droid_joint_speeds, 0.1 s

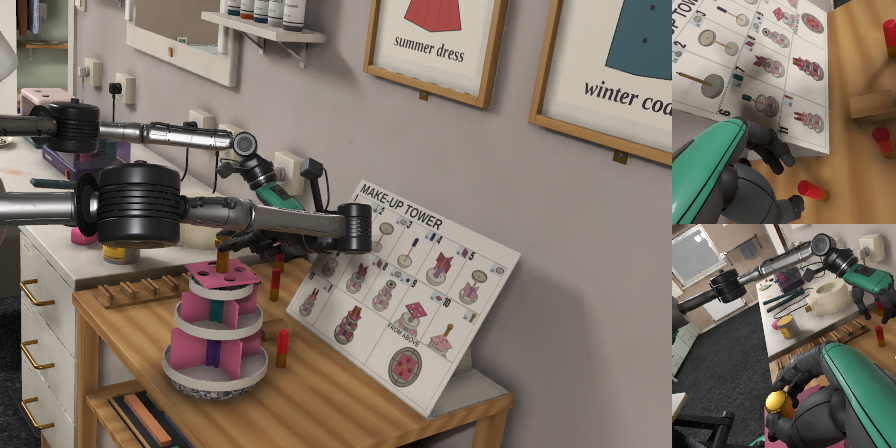R joints 114 27 -122 49 2 99 145, 520 -110 980, -85 27 -45, 31 95 0, 18, tips 16 31 124, 24 65 126, 5 63 125, -10 40 59, -21 40 54. L joints 96 31 -83 52 102 -57 -33, 714 170 845, 0 0 -100, -67 74 0, 29, tips 15 -25 125, 24 -69 125, 6 -69 125, -10 -40 66, -22 -39 60. Torso joints 168. Base. Camera 171 -1254 1432, 40 86 -32, 92 -38 11

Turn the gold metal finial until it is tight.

[0.24, 0.57, -0.07, 0.83, 0.01, -0.84, 0.20, 0.97, 0.000, 0.000, 0.000, 0.000, 0.000, 0.000, 0.000, 0.000, 0.000, 0.000, 0.000, 0.000, 0.000, 0.000, 0.000, 0.00, 0.00, 0.00, 0.00, 0.00, 0.00, 0.00, 0.69, 0.000, 0.000, 0.000, 0.000, 0.000, 0.000, 0.000, 0.000, 0.000, 0.000, 0.000, 0.000, 0.000, 0.000, 0.000, 0.000, 0.000, 0.000, 0.00]
